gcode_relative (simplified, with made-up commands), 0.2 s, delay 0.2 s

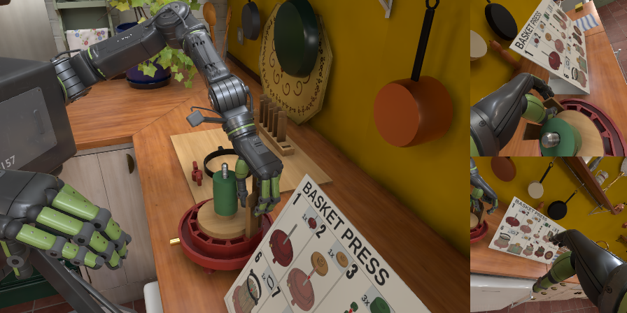R 478 -280 1223, 31 11 -94, 89 32 33, 96, tips 15 -12 123, 21 106 124, 4 106 125, -13 107 122, -28 104 102. L 585 56 1061, -4 -18 -98, -91 41 -4, 22, tips 15 -28 124, 24 -65 125, 6 -65 126, -10 -40 63, -21 -39 57. Base. Camera 730 -478 1502, -28 81 -51, 95 32 -1

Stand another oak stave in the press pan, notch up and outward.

T2 G91 G1 X-1.8 Y6.2 Z22.1 A0.0 B0.0 C0.0 S21.6
T2 M100 (ring) 0.1 0.1 1.4
